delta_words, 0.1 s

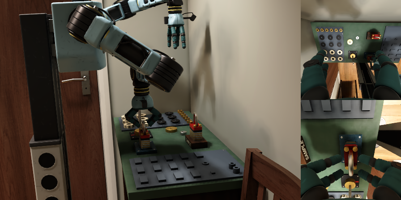R -48 414 1407, 0 100 0, -99 0 -14, 31, tips 19 -24 109, 19 23 109, -19 23 108, -19 -23 109. L 108 113 1636, 0 100 0, 14 0 -99, 112, tips 19 66 131, 19 -66 131, -19 -66 131, -19 66 131. Base. Camera 1305, -1 21 98, 100 5 0

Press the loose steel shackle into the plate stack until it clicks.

R up 41 near 6 tipaway 0 open 3t500498500i500503500m500502501r500498501 L right 0 tipaway 0
